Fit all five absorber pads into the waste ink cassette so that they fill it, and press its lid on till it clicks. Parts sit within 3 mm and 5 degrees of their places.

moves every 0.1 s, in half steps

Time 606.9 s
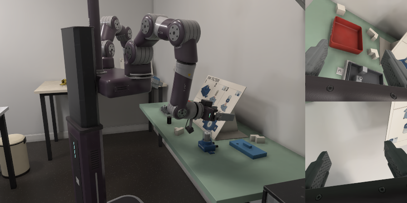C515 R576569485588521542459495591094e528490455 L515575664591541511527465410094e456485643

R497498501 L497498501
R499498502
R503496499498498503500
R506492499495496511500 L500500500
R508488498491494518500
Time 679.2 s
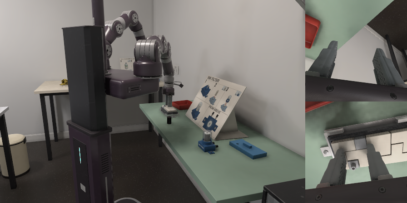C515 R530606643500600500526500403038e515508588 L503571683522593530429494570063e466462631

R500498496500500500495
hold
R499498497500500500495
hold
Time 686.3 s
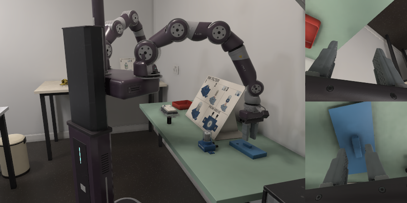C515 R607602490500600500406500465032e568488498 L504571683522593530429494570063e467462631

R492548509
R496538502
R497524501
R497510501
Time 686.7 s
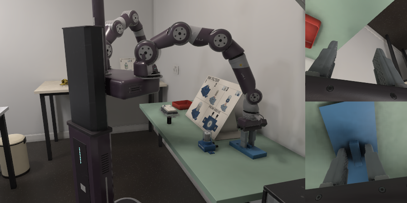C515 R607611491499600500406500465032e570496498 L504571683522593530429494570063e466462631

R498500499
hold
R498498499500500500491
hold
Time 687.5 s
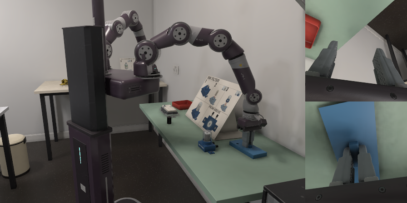C515 R607611491500600500406500465013e570496499 L504571683522593530429494570063e466462631

hold
R497498501501500498496
R497498501501500498504
R498498499500502500500
hold
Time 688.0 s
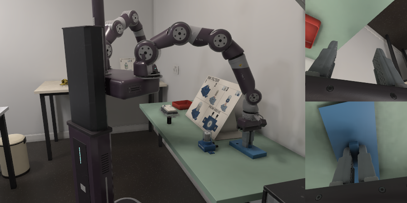C515 R607612491500600500406500465013e570496498 L504571683522593530429494570063e466462631

R498498499500500500500
hold
hold
R497474501
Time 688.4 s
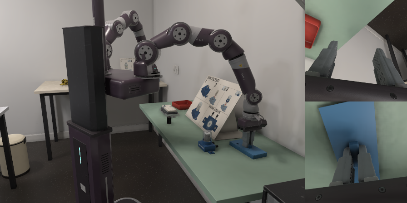C515 R607612491500600500406500465013e570496498 L504571683522593530429494570063e466462631

R496448500
R496428500
R493414500499500497500
R486396500500504493500
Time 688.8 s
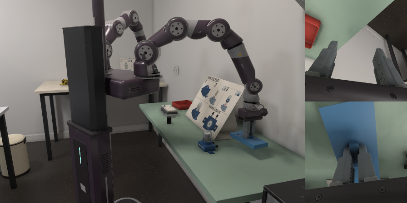C515 R606598491502600500406501465013e566483499 L504571683522593530429494570063e466462631

R478382500499508490500
R471376505499512487500
R463376510498514485500
R454382520499514483500
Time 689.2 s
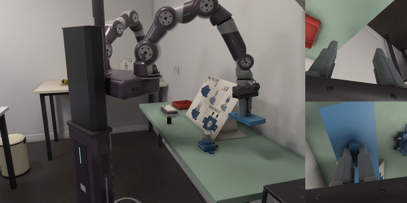C515 R602575492511599498405510472013e553460501 L504571683522593530429494570063e467462631

R447388531502512482500
R443394545502510485500
R440402557503506488500
R439412570505502492500
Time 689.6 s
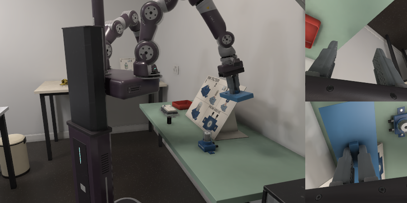C515 R591552500524597497405523480013e530441508 L504571683522593530429494570063e467462631

R440422583507500497500
R442432596509494501500
R443442604510490504500e436466519 Le498500499
R445454609511488505500
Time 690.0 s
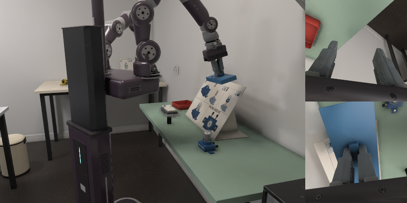C515 R579536518527596501406527479013e511433514 L503571683522593530429494570063e466462631

R448464616511484505500
R452472621510482506500
R454480625510482506500
R456490626511484505500
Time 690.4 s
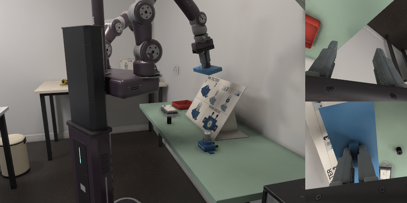C515 R567529547524597510408525469013e505431516 L503571683522593530429494570063e466462631

R457498627511484505500
R460508626511486505500
R461518625513490506500
R462528623513494506500
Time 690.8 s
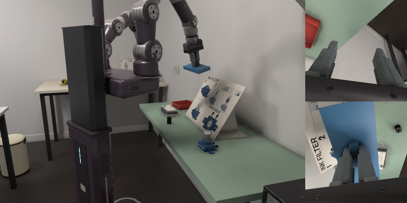C515 R561530570520597516411525463013e510433525 L503571683522593530429494570063e466462631

R463536621511496505500
R464546617511498505500
R464554612510502506500
R464564605506504509500
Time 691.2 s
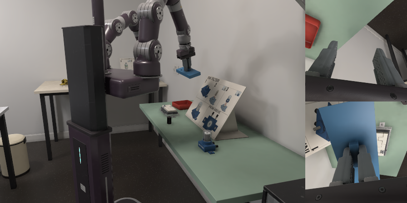C515 R553540599516596523410524464013e515439542 L503571683522593530429494570063e466462631

R466574599501504510500
R466584590495506511500
R467590581490508512500
R468596572487508513500
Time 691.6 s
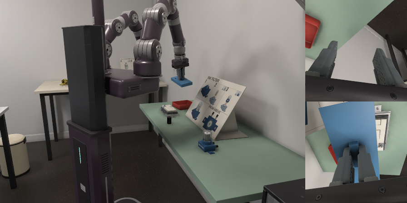C515 R546558619509598517407514467013e520455563 L503571683522593530429494570063e466462631

R469602563485508512500
R472606556485508509500
R473608547486508508500
R477596535490506505500
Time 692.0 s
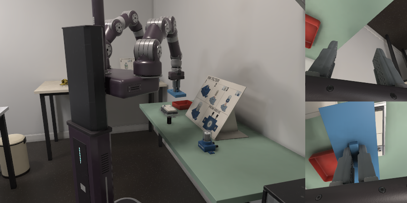C515 R541581632502600504404503472013e521479580 L503571683522593530429494570063e466462631

R483582527493504503500
R488566519499504502500
R491550514500502500500
R494528506
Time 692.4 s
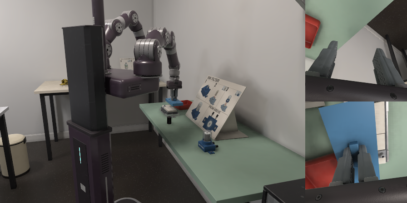C515 R538595637500600500403500475013e520495585 L503571683522593530429494570063e466462631

hold
R499500497502500501500
hold
hold
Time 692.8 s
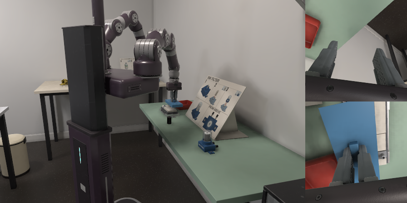C515 R538597637500600500403500475013e520496586 L503571683522593530429494570063e466462631

hold
hold
hold
R500498496
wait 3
R487500494
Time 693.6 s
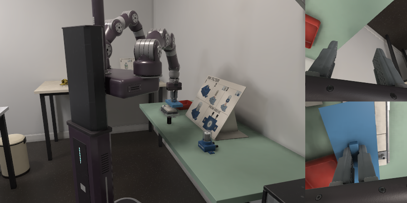C515 R538597637500600500403500475013e520496586 L503571683522593530429494570063e466462631

R473502490
R467502489
R469504490
R477512492
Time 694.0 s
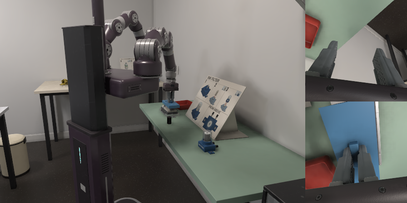C515 R532598635500600500403500475013e517494586 L503571683522593530429494570063e466462631

R487516494
R495516497
R499514497e503508507 Le500502500
hold
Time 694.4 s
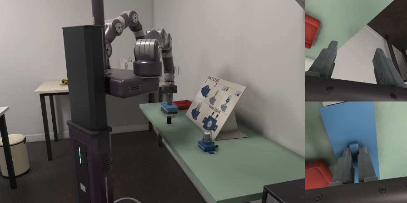C515 R530602635500600500403500475013e516496587 L503571683522593529429494570063e466462631

hold
R499498497
hold
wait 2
R499500497
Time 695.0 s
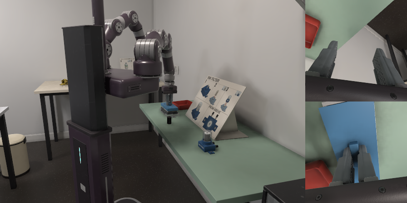C515 R530602635500600500403500475013e516496587 L503571683522593530429494570063e466462631

R499502497
R499506497
R499508497
R499508497
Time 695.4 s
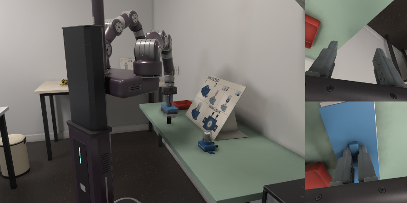C515 R530604635500600500403500475013e516498587 L503571683522593530429494570063e466462631

R501506498
R501506498
R499506497
R499504497
